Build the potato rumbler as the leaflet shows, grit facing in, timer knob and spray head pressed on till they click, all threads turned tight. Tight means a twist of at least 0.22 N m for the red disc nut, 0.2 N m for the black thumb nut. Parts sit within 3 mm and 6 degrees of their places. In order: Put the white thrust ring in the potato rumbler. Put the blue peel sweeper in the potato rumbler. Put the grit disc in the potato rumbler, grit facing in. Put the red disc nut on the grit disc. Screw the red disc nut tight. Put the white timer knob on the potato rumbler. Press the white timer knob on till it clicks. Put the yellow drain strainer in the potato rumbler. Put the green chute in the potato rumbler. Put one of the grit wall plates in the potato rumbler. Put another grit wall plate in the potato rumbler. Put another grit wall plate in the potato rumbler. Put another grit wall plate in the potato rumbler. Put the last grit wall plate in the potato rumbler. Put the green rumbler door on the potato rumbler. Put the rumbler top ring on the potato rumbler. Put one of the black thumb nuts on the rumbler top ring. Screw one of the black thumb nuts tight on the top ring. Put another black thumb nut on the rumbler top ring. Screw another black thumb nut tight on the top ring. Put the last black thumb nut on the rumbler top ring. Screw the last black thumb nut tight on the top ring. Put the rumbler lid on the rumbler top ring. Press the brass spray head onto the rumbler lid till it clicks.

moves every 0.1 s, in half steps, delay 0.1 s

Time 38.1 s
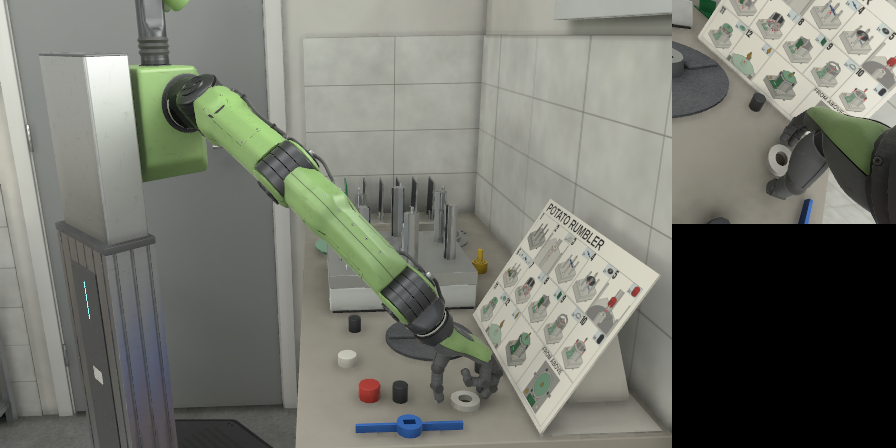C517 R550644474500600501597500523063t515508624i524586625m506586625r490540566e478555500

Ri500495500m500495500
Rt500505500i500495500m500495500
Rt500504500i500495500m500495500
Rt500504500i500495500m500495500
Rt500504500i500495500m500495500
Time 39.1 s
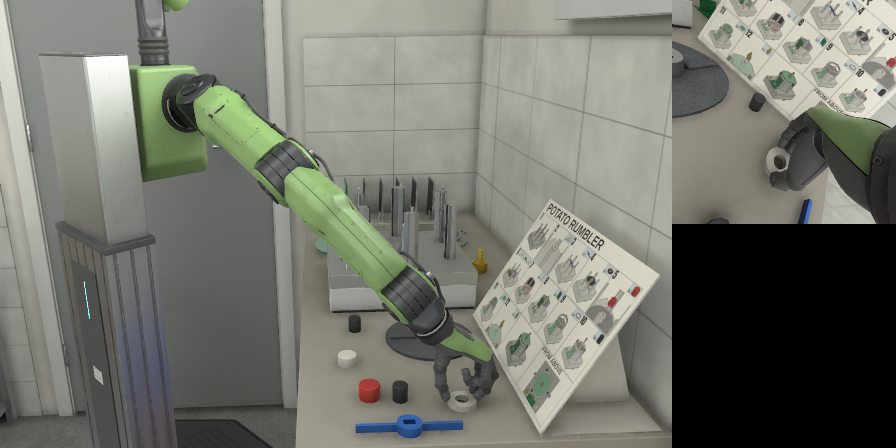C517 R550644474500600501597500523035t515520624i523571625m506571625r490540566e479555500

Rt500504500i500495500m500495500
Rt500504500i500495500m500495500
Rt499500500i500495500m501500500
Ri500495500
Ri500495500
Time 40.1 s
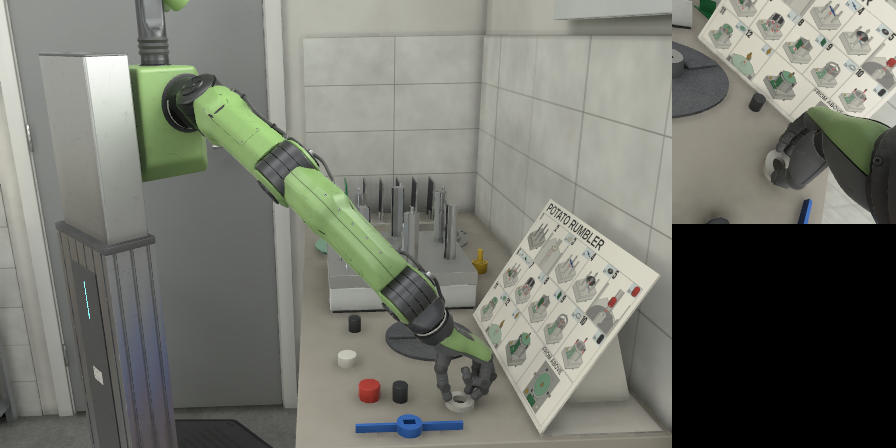C517 R550644474500600501597500523029t513522625i524563625m506568626r490540563e479555500

hold
Rr500500497
Rr500500497
hold
Rt503517496m499492497r500501498
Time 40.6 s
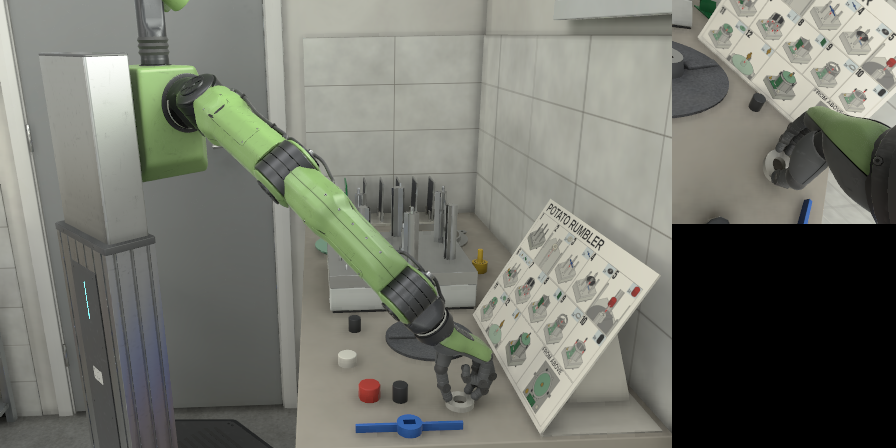C517 R550644474500600501597500523029t513522625i524563625m507568626r490540559e479555500

Rt502509498i499501499m500499498r500500501
Rt502494500i500516501m500513500r500500505
Rt501482500i500525500m500521500r500500507
Rt501479500i500524500m500521500r500500506
Rm500512500
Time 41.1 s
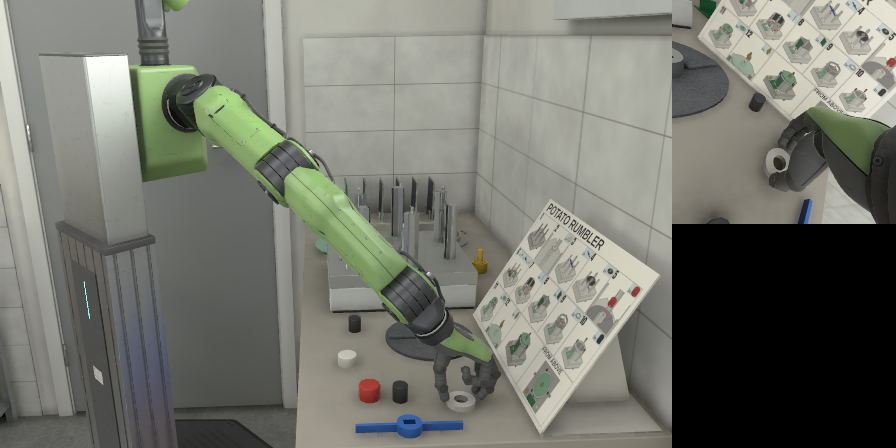C517 R550644474500600501597500523063t515509625i524586626m506586626r490541565e478555500

Ri500505500
Rt500499500i500501500
hold
hold
R498508498498506500500
R496514496498512500500
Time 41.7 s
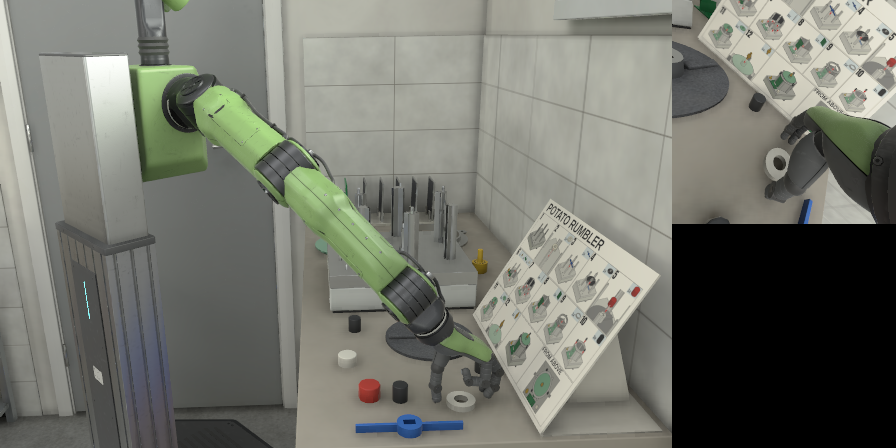C517 R550644474500600500598500522072t515503624i524591626m506591626r490541566e478555500

R494512498500510500500
hold
hold
Rt500504500i500497500m500496500
Rt500505500i500496500m500495500
Rt500505500i500496500
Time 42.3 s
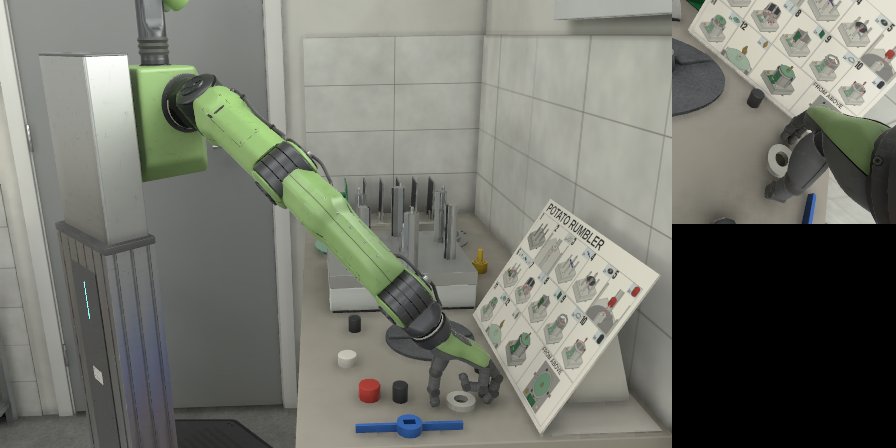C517 R549646473500600500598500517069t515505624i524589626m506590626r490541566e478555500

Rt500505500i500496500m500495500
Rt500504500i500496500m500495500
Rt500504500i500496500m500495500
Rt500504500i500496500m500495500
Rt500504500i500495500m500495500
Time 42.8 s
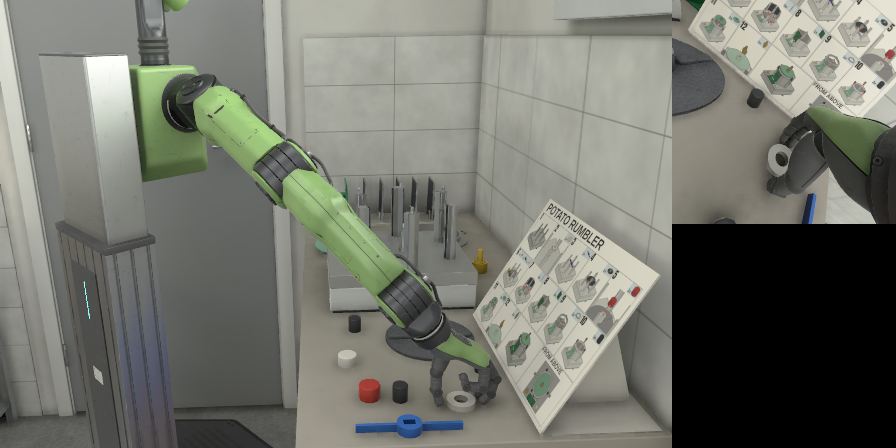C517 R549646473500600500598500517057t515511624i524583626m506583626r490541566e478555500

Rt500504500i500495500m500495500
Rt500504500i500495500m500495500
Rt500504500i500495500m500495500
Rt500504500i500494500m500495500
Rt500504500i500494500m500495500
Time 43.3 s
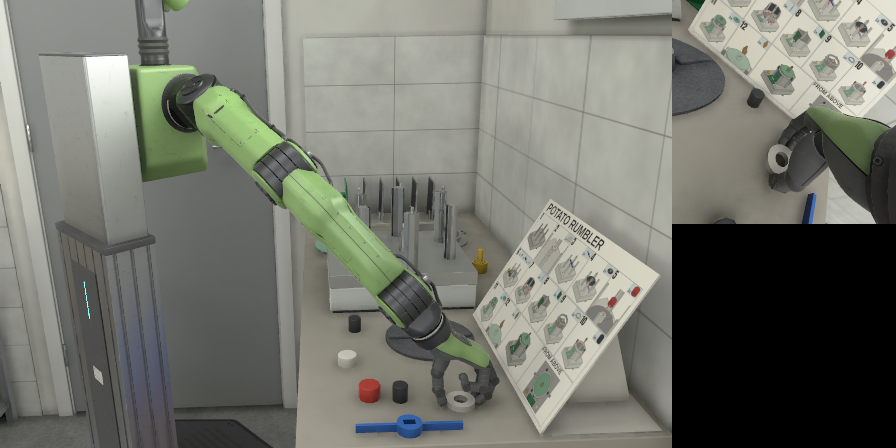C517 R549646473500600500598500517044t515517624i524576626m506576625r490541566e478555500

Rt500499500i500499500m500495500
R500500500t500504499i500497499m500498499
Rt501513498i499494499m500495498r500500498
Rt501522496i499490498m500493497r500500497
Rt501523495i499489498m500491497
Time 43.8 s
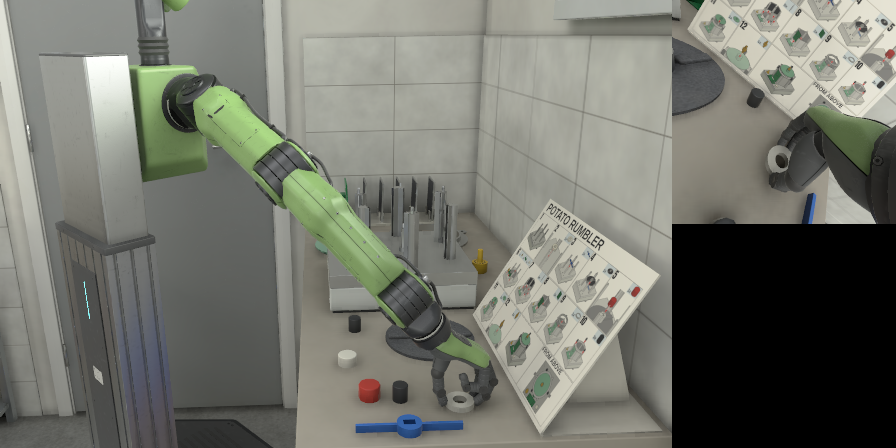C517 R549646473500600500598500517039t515519624i524573625m506573625r490541564e478555500

Rt501522495i499488498m500489497r500500497
Rr500500497
Rt502522495
Rm499489497r500500497
hold
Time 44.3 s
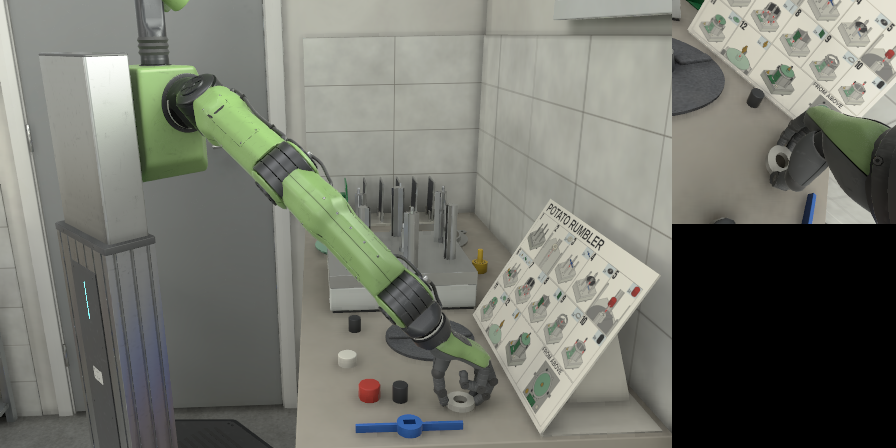C517 R549646473500600500598500517038t515519624i525572626m507573625r490541560e478555500

R500498500
R500490500500492500500i498489497r500501498
R500480500500482500500
R500466502500472500500
R500458502500468500500r500501498
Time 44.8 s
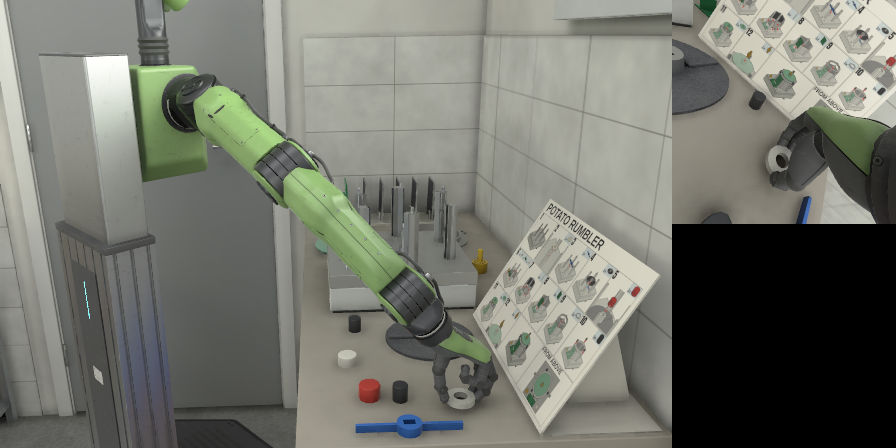C517 R549643473500600500597500525038t515519624i524572625m506573625r490542557e478555500

R498460500500474500500
R498472500500482500500
R498484500
hold
hold
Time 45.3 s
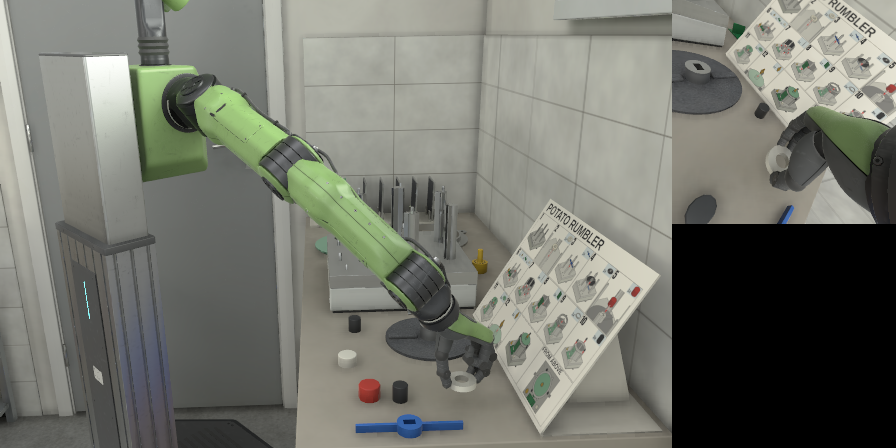C517 R549636473500600500591500542038t515519624i524572625m506573625r490542556e480553501

hold
R512492522500492498500
R529482546502484498500
R545470573504476496500
R553462593506468496500
R555454603506464496500
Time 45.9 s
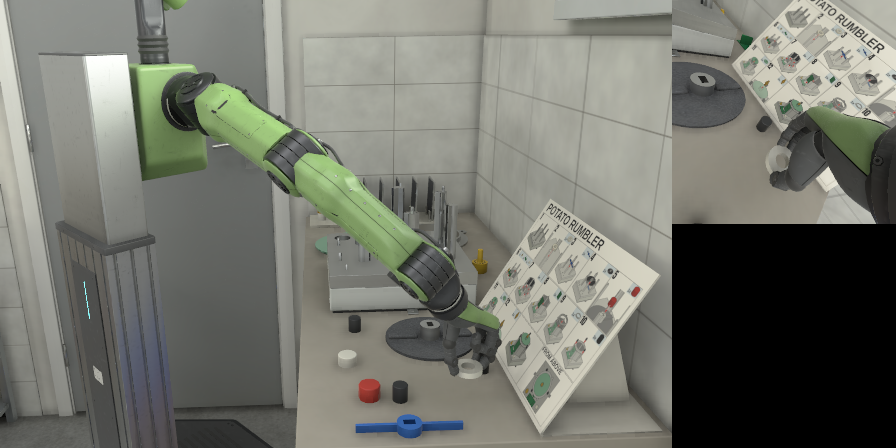C517 R556632484502600502585497553038t515519624i524572625m506573625r490542556e485549503

R549452605506462496500
R543450609504462496500
R539448611504462496500
R533446612504460496500
R526446614504460496500
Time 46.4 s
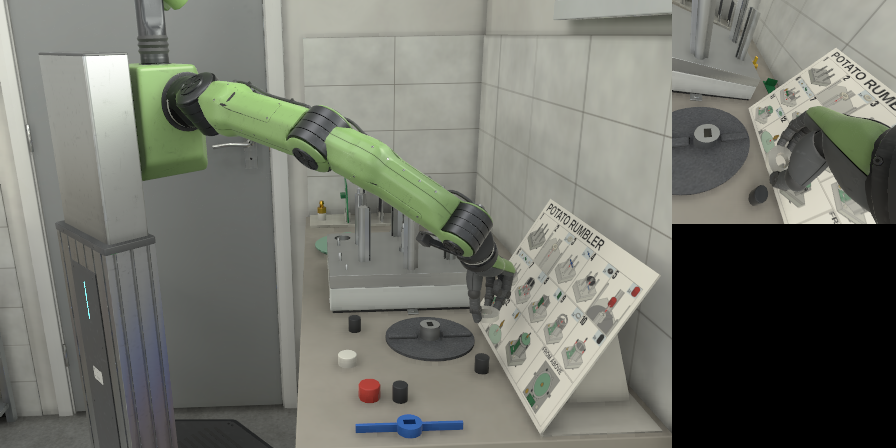C517 R567620510503600506564493576038t515519624i524572625m506573625r490542556e493541509

R519446612504462498500
R514444614504462498500
R508444614502462498500
R502444614502462500500
R496442614500464500500
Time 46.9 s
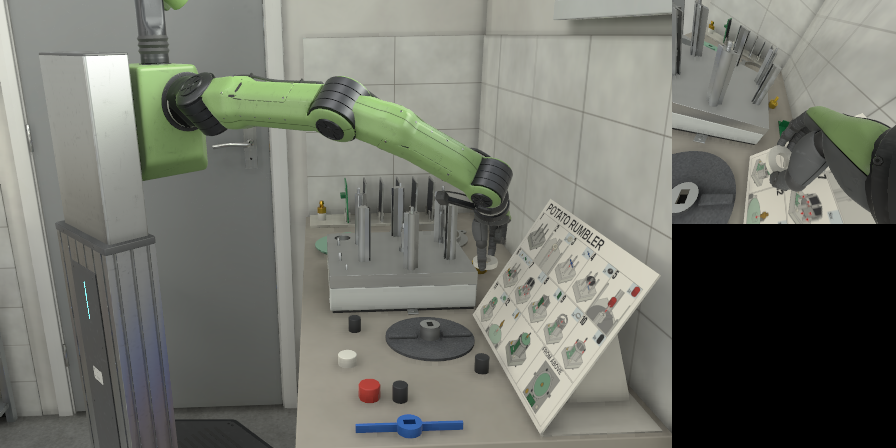C517 R572605542503599510530490595038t515519624i524572625m506573625r490542556e503527521

R488440614500462500500
R479440612498460500500
R471444610498460500500
R463448610498460500500
R453456611496462500500
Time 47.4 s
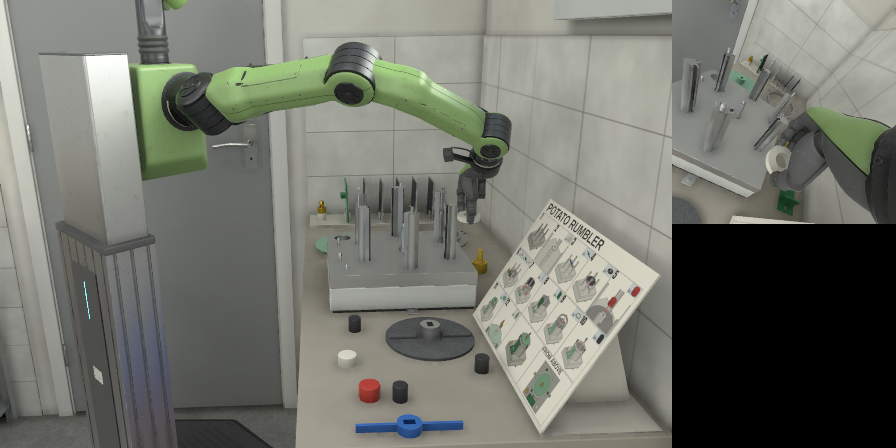C517 R568591569500600508500492600038t515519624i524572625m506573625r490542556e508515532

R441478607496464500500
R429502599496470498500
R423538581496478498500
R423566559494488500500
R433570539494494500500
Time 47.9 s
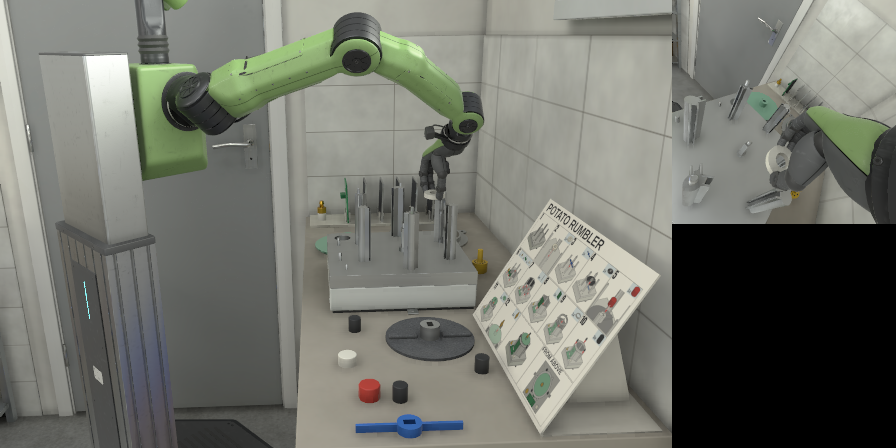C517 R551591596499600503470497595038t515519624i524572625m506573625r490542556e509504545

R446556525496496500500
R458538517498498498500
R468528510498498498500
R476518506
R484514504
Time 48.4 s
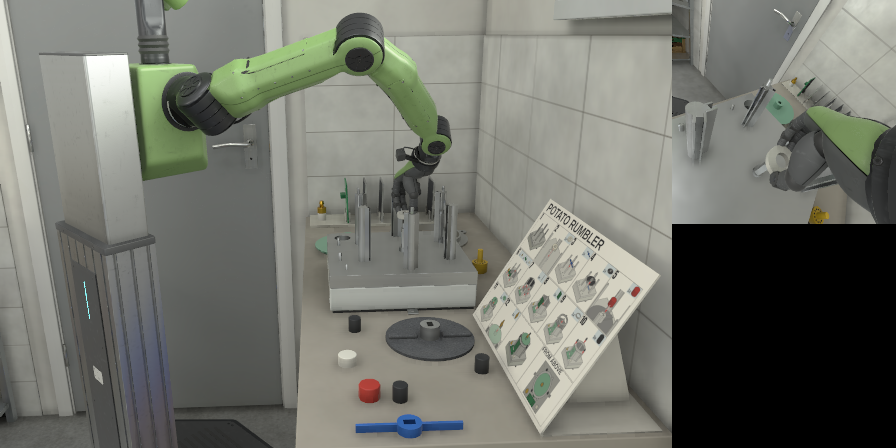C517 R539603602500600499467501594038t515519624i524572625m506573625r490542556e510504547

R492506504
hold
R500500500
hold
hold
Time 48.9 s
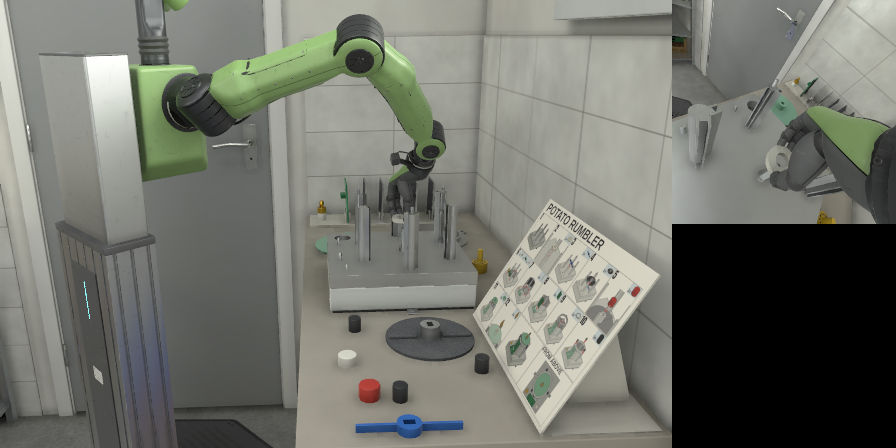C517 R537604602500600499467501594038t515519624i524572625m506573625r490542556e510505547

R504500500498504500500
R508500500498508500500
hold
hold
hold
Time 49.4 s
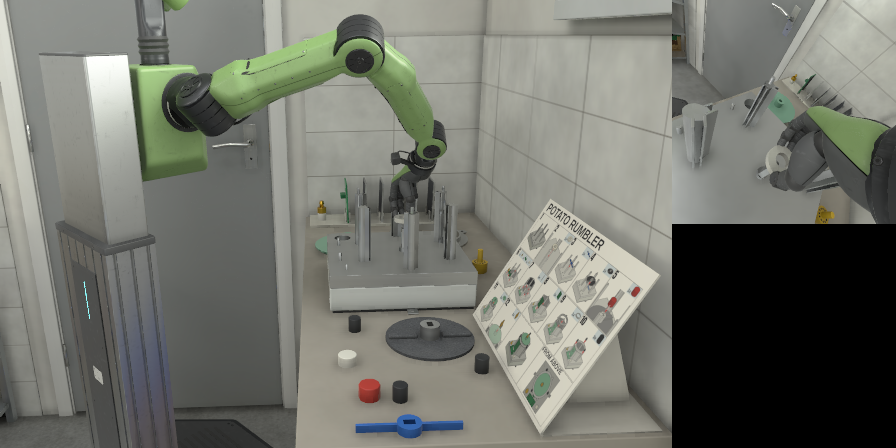C517 R538604602500600498470502595038t515519624i524572625m506573625r490542556e510505547

R500504500
R500516500e500516498
R500530500e500532498
R500532500e500536498
R500520502e500522500
hold
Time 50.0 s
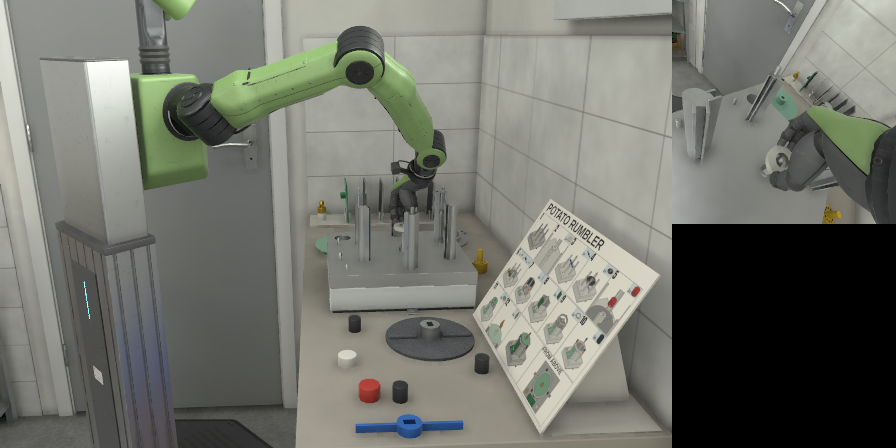C517 R538610602500600498470502595038t515519624i524572625m506573625r490542556e510510547

hold
hold
hold
hold
R500506500
R500518500e500520498
